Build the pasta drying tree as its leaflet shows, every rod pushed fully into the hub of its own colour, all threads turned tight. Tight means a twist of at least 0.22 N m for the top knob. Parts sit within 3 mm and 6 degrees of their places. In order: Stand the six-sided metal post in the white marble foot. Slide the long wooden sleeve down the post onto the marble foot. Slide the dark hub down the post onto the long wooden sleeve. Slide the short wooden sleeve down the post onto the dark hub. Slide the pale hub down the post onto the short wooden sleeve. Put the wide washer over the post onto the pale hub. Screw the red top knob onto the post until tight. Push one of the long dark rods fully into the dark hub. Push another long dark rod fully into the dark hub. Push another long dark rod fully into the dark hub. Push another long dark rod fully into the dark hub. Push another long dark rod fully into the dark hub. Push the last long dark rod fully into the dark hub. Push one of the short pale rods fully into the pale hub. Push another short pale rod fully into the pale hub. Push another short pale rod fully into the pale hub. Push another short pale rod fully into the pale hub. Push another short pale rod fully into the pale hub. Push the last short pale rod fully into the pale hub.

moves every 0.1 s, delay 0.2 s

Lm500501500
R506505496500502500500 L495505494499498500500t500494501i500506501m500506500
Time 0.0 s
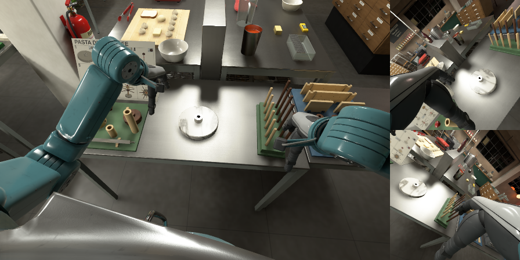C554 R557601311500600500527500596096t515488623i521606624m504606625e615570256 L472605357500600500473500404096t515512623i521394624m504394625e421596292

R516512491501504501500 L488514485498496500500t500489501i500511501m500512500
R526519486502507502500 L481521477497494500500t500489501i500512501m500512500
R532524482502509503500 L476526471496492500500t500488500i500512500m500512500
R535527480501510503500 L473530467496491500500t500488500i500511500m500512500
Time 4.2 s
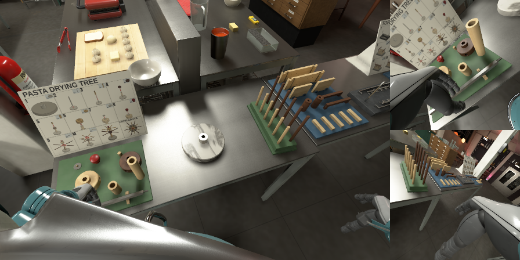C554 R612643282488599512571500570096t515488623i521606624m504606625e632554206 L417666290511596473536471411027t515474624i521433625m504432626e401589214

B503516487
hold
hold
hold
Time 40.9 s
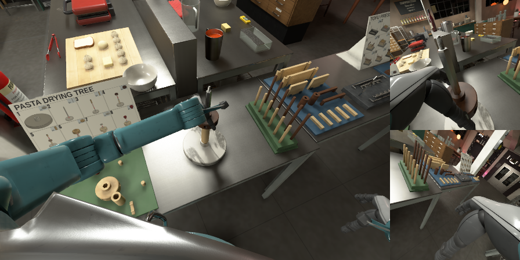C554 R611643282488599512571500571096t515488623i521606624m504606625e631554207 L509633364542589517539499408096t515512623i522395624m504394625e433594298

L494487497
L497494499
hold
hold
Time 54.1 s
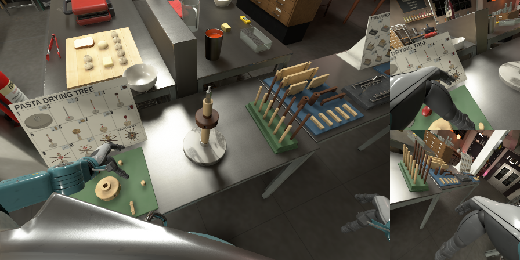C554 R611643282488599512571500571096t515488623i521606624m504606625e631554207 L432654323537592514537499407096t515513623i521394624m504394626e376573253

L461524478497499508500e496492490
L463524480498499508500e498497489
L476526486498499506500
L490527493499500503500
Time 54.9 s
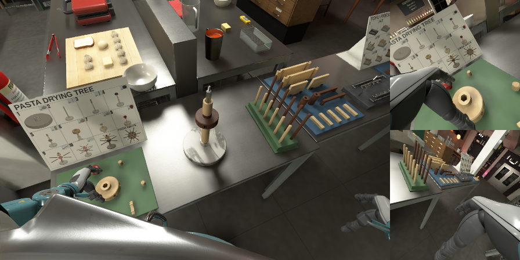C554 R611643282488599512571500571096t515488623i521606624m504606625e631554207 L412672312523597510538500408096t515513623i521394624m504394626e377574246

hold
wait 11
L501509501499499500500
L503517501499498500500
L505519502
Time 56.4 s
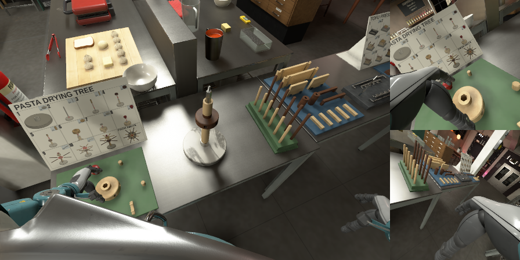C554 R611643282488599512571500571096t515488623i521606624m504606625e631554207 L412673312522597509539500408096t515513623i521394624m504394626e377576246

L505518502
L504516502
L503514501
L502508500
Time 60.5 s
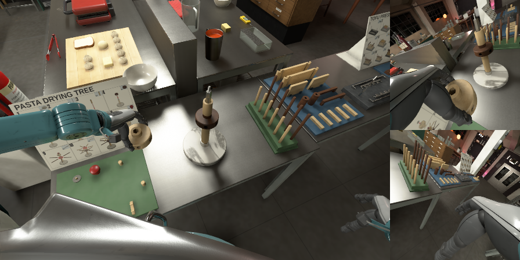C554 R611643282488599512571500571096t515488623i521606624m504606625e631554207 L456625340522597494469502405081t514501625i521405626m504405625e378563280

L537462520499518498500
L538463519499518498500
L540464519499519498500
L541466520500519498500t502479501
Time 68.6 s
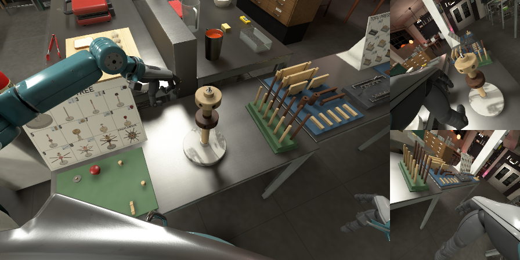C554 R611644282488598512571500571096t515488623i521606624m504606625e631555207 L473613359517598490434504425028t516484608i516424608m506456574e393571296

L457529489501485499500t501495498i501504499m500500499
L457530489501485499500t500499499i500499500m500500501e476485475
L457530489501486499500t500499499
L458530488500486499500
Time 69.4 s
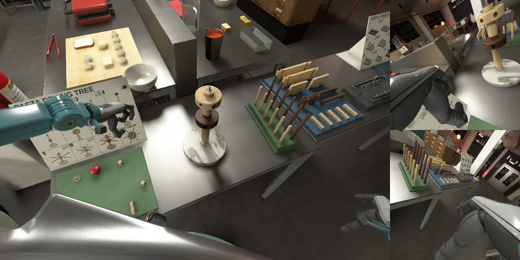C554 R611643282488599512571500571096t515488623i521606624m504606625e631554207 L436638350522598501473508404026t516481606i516425607m506456575e375562275

L459529485500486502500
L459529484499486503500
L459528482499487504500
L459526482499487505500
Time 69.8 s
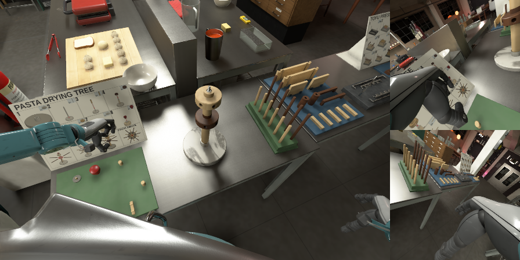C554 R611643282488598512571500571096t515488623i521606624m504606625e631554207 L418651344520598506493507401026t516481606i516425607m506456575e374565265

L458525481498486505500
L458524480497487505500
L458523480496487506500
L459522479496487507500
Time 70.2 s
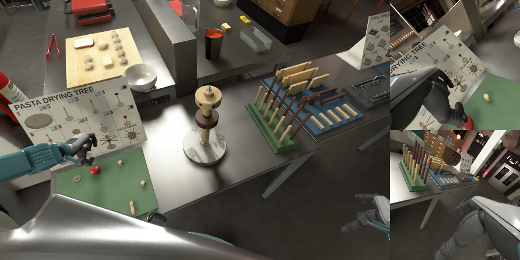C554 R611643282488599512571500571096t515488623i521606624m504606625e631554207 L400662336512599506512505401026t516481606i516425607m506456575e375571255

L458521479496487507500
L466522482496489505500
L479526489498493504500
L491522495499497502500
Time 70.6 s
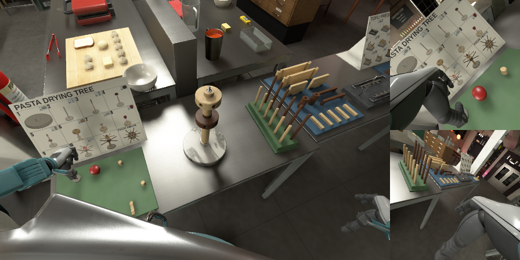C554 R611643282488599512571500571096t515488623i521606624m504606625e631554207 L382671327503600502530501405026t516481606i516425607m506456575e377575250

L498511499
hold
hold
hold
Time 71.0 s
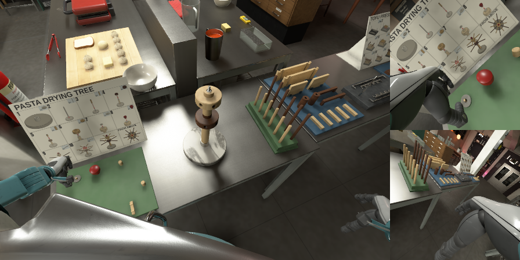C554 R611643282488599512571500571096t515488623i521606624m504606625e631554207 L378678324501600500534500406026t516481606i516425607m506456575e380580250

L498509500
L498519499500499501500
L499522499
L500520500
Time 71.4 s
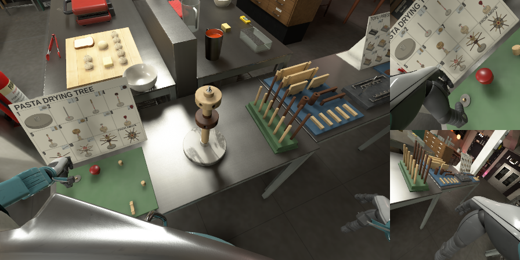C554 R611643282488599512571500571096t515488623i521606624m504606625e631554207 L377682324500600500535500406026t516481606i516425607m506456575e382583250

L500516500
L500512499
L500507500
hold
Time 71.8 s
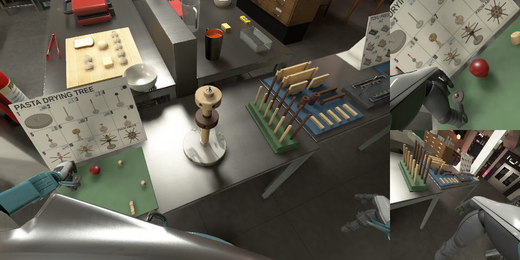C554 R611643282488599512571500571096t515488623i521606624m504606625e631554207 L377689324500600500535500406026t516481606i516425607m506456575e387589252

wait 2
Lt501495500i500504501
hold
Li501505500
Li500505500
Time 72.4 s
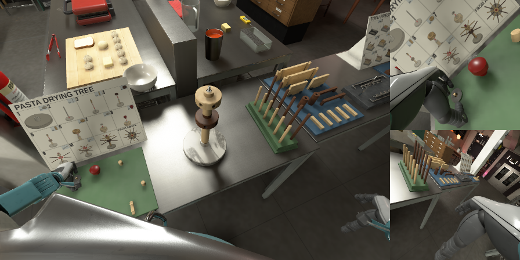C554 R611643282488599512571500571096t515488623i521606624m504606625e631554207 L377690325499600501535501406023t516479606i516426607m506456575e388589252

Lt500504500i501505500
Li501505500
Li501505500
Li500504500
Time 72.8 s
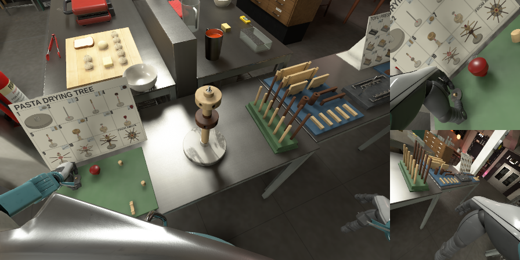C554 R611643282488599512571500571096t515488623i521606624m504606625e631554207 L377690325499600501535501406020t517479606i517431607m506456575e388589252

Li499500500
Lt500497500i500501500m500500498
Lt500496499i500502499m500500497
Lm500500497
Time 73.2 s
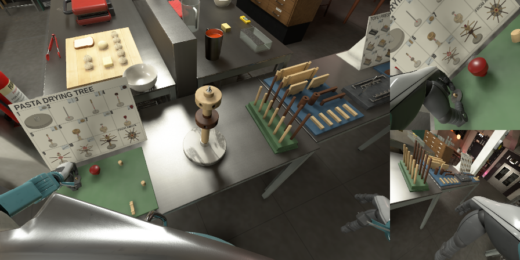C554 R611643282488599512571500571096t515488623i521606624m504606625e631554207 L377690324500600500535500406020t517480606i518435607m506456575e388589252

Lt500497499i500503499m500500497
Lt500498500m500500497
Lm500500497
Lm500500497
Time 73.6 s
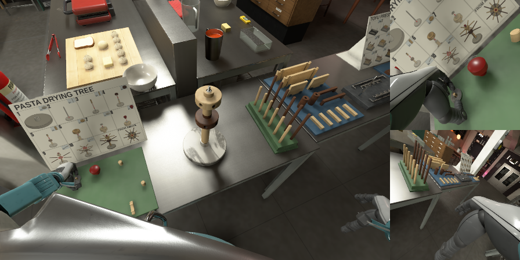C554 R611643282488599512571500571096t515488623i521606624m504606625e631554207 L377690324499600500535500406017t517477606i518435607m506456571e388589252

Li501504499m500500497
L499499500
L500495500m500500497
L500491500
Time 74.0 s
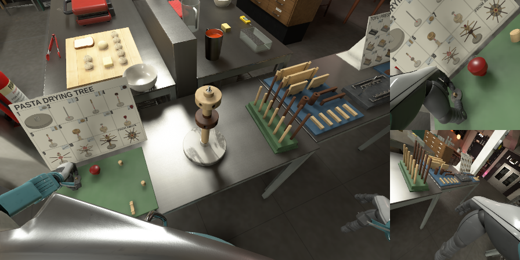C554 R611643282488599512571500571096t515488623i521606624m504606625e631554207 L377690324500600500535500406016t517477606i518435607m506456567e387589252

L500490501
L501486501
L504479502500501500500
L514474504500502500500e485480499
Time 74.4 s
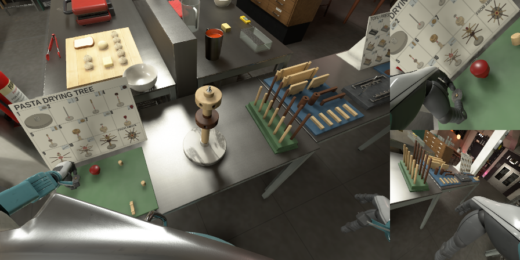C554 R611643282488599512571500571096t515488623i521606624m504606625e631554207 L377686324499600500535500406016t517477607i518435608m506456564e384586251

L529473509500504500500e487482504
L540472512499506500500e491488505
L543472513499506500500e494492506
L543472513500506499500e496493509
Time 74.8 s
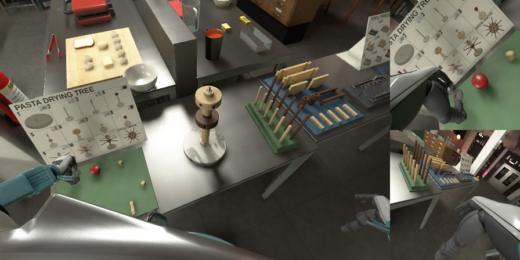C554 R611643282488599512571500571096t515488623i521606624m504606625e631554207 L386675327499600500531501405016t517477607i518435608m506456564e379579251

L543471513500506499500e498494512
L543471513500506500500e500497514
L544472513500507500500
L544472514500507500500
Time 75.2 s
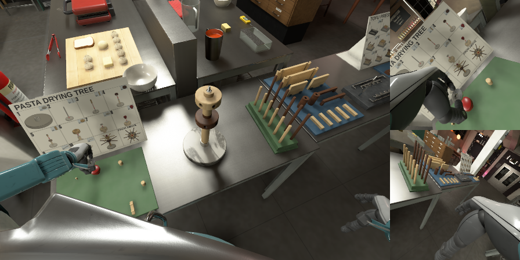C554 R612643282488599512571500571096t515488623i521606624m504606625e631555207 L405663333499600500522500403016t517477607i518435608m506456564e378577256

L543471514500506500500
L543471513500506499500
L543472513500506499500
L543472513500506500500
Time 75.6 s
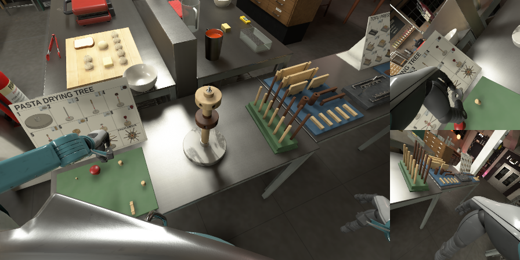C554 R611644282488599512571500571096t515488623i521606624m504606625e631555207 L424651338499600500513501401016t517477607i518435608m506456564e381580262

L543471513500506500500i500503499m500499500
L543471514500506500500t500500499m500499501
L543472514500506500500i500502499m500500502
L543471513500506499500m500501503
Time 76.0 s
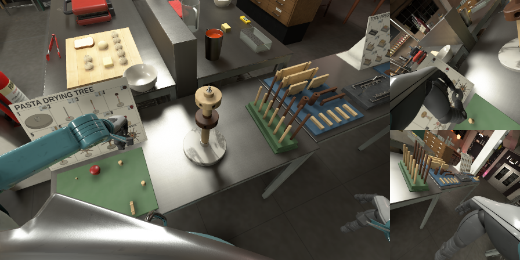C554 R611644282488599512571500570096t515488623i521606624m504606625e631555207 L442638344499600501504501400016t517477607i518435608m506456564e390586272

L543471513500506499500t499498500i500503500
L543471513500506500500
L543472513500506500500
L544472513500506500500
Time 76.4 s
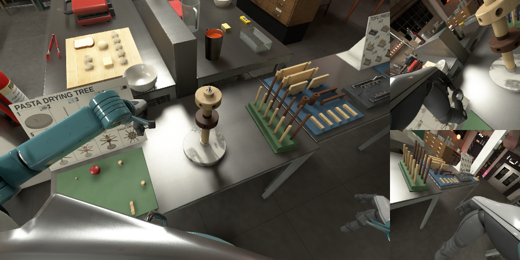C554 R611644282488599512571500570096t515488623i521606624m504606625e631555207 L461626350500600501495501400016t517477607i518436608m506456567e403591285

L544471513500507500500e537496533
L543471513500507500500e537492532
L542471514500506500500e538490529
L543471513500506500500
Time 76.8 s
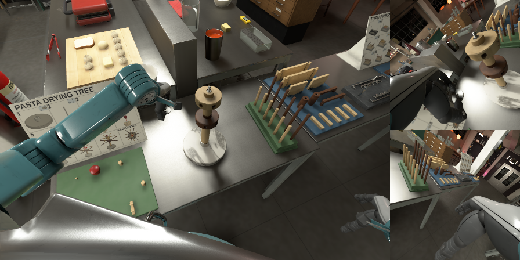C554 R611643282488599512571500571096t515488623i521606624m504606625e631554207 L480613356499600501486500401015t517476607i517436609m506456567e419590298

L543471513500506499500
L543472513500506499500
L542472513500506500500
L534483510501505500500
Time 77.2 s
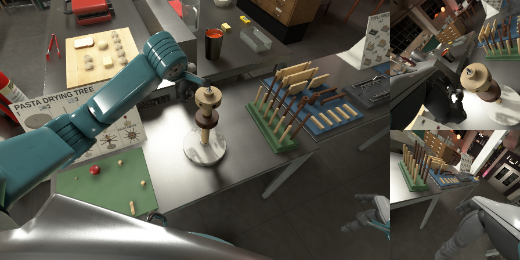C554 R611643282488599512571500570096t515488623i521606624m504606625e631554207 L498601361499600500477500403016t517476607i517436609m506456567e436584309

L520502506
L508512502
L502508500
hold
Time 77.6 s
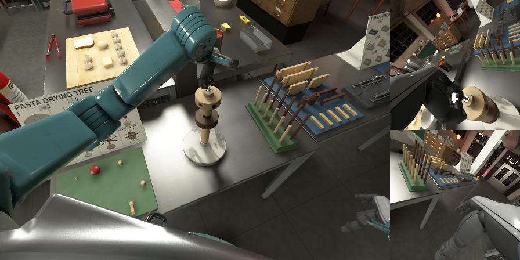C554 R611643282488599512571500571096t515488623i521606624m504606625e631554207 L510597365499600501472500404016t517476607i517435609m506456567e445581311

hold
L498505502498500498500
L497509503497500497500
L498511502t500499499i501503498m500500501
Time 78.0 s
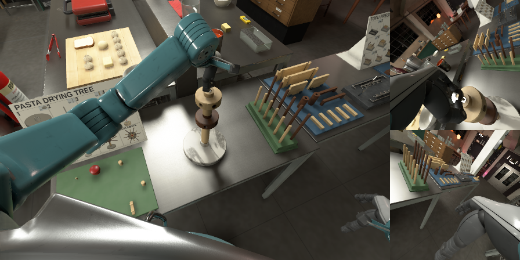C554 R611643282488599512571500571096t515488623i521606624m504606625e631554207 L511598365500600501471501404016t517476607i517435609m506456567e444581311

L500512500
L501511499
L500509500
L499505500
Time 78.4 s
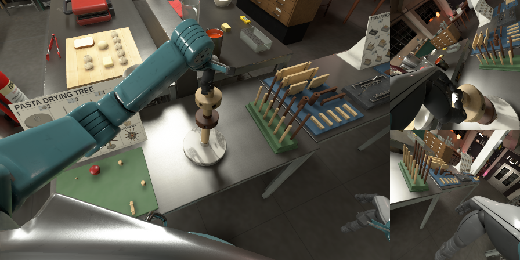C554 R611643282488599512571500571096t515488623i521606624m504606625e631554207 L510603366502600498471499404016t517477607i518435608m506456568e444583309

L500502500
hold
hold
L500500500
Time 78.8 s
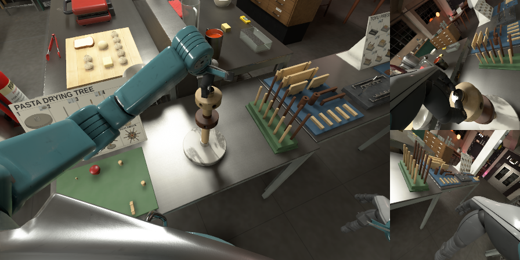C554 R611643282488599512571500571096t515488623i521606624m504606625e631554207 L510605366502600498472499404016t517477607i518435608m506456568e443584309

Lt500500499i500501500
Lt500501500i500499500
Lt500502500i500498500
Li500497500
Lt499507500i499490499m500500503
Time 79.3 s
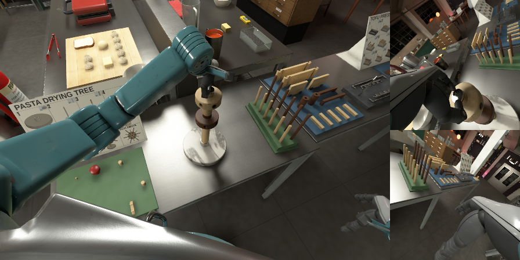C554 R611643282488599512571500571096t515488623i521606624m504606625e631554207 L510605366502600498471499404016t517477607i518435608m506456568e443584309

Li498490499m500500504
Lt499503500m500500504
Lm500500503
Lm500500502
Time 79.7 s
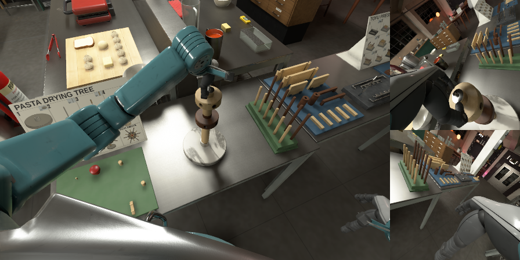C554 R611643282488599512571500571096t515488623i521606624m504606625e631554207 L510605366502600498471499404028t516483607i516425607m506457571e443584309

L500499500
L500493500
L500486500
L500481501
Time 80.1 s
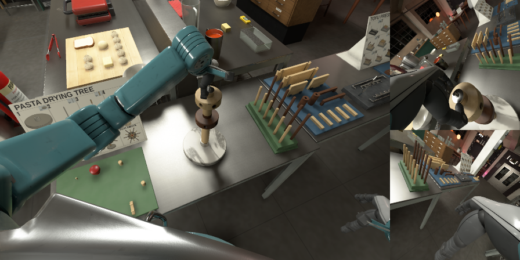C554 R611643282488599512571500571096t515488623i521606624m504606625e631554207 L510604366502600498472499404028t516483607i516424607m506457574e443583309

L500480501
L500487500
L500495500
hold
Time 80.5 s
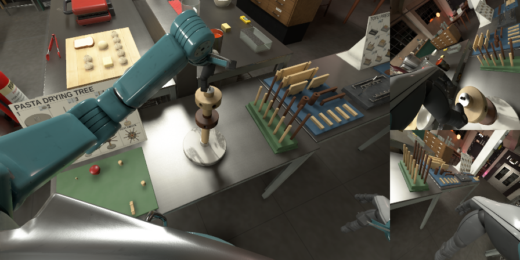C554 R611643282488599512571500571096t515488623i521606624m504606625e631554207 L510597366502600499472499404028t516483607i516424607m506457574e445581311

hold
Lt501500501i500499502m500500501
Lt502504508i500493510m499499512
Lt502514515i502482517m498488533
Lt498523515i503477514m498458547
Lt499523508i505484506m499446537
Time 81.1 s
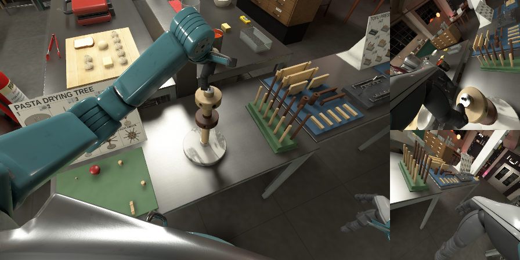C554 R611643282488599512571500571096t515488623i521606624m504606625e631554207 L510597366502600498471499404039t518488616i516414619m505455589e445580312

Lt499514501m500456515
Lt499507499i502496499m500474502
Lm500488499
hold
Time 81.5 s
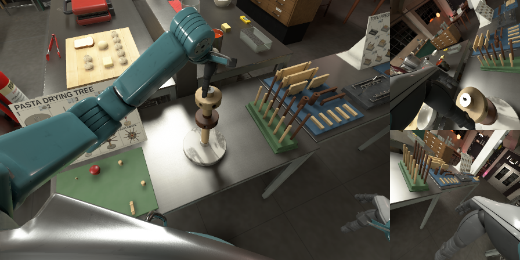C554 R611643282488599512571500571096t515488623i521606624m504606625e631554207 L510597366502600498471499404096t516511624i521399626m504400626e445580312

hold
L486505498501497500500t500495501i500507501m500506500
L472511496502493501500t500489501i500512501m500512500
L461516494503489501500t500485501i500511500m500512500e469513488
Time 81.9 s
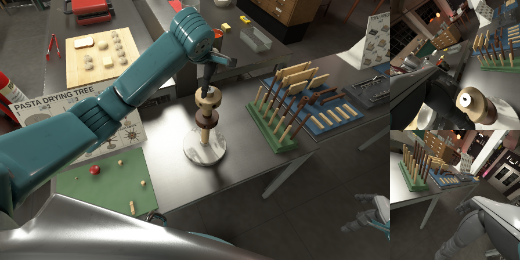C554 R611643282488599512571500571096t515488623i521606624m504606625e631554207 L508597366502600499473500404096t515511623i521397625m504396625e443581311

L456518493504487501500t500487500i500507499m500512500e464513485
L453521492504487501500t500488500i500507499m500512500
L452522492503486501500t500494500i500510500m500510500
L453523491503485501500t500494500i500504500m500505500
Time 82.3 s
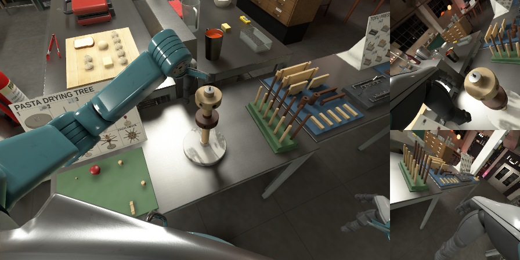C554 R611643282488599512571500571096t515488623i521606624m504606625e631554207 L490605363500600505491505401068t515494624i521410625m504412625e428588304

L454524490503485501500i500505500m500503500
L454525489502485501500t500497500i500502500m500501500
L455526488502484500500t500499500m500501500
L456527487502484500500t500498500i500501500m500501500
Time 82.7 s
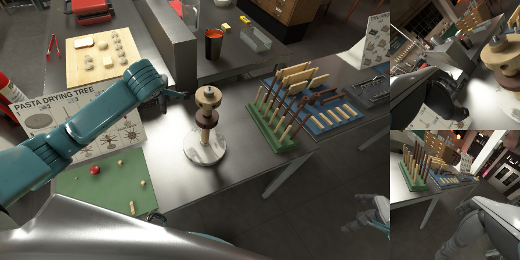C554 R611643282488598512571500571096t515488623i521606624m504606625e631554207 L469615359498600509513509401056t515488624i521418625m504418625e414592293

L456528486502484500500t500494500i500504500m500503500
L457529485501483499500t500499500i501501500m500501500e475500473
L457529485501483499500t500501500m500499500
L458529485501483499500t500503500i500499500
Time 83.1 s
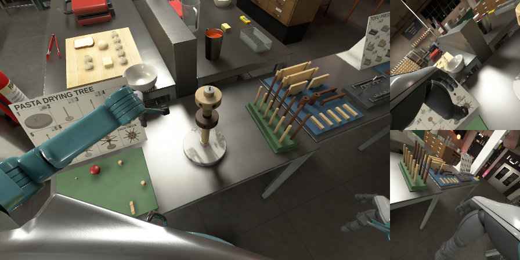C554 R611643282488598512571500571096t515488623i521606624m504606625e631554207 L450627353497599511537511408050t515485624i521420625m504420625e403594280

L459530484500484498500m500499500
L459530483500484498500
L459530483500483499500
L459531483499484499500
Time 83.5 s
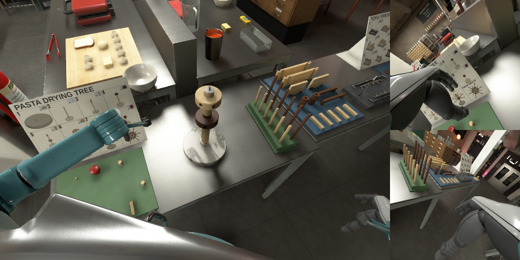C554 R611643282488599512571500571096t515488623i521606624m504606625e631554207 L432640346497599511558510419054t515487624i521419625m504419625e395593269

L459530483498485498500e490496482
L459529483497485498500e491495485
L458529483496485499500e493496487
L458528483495486498500
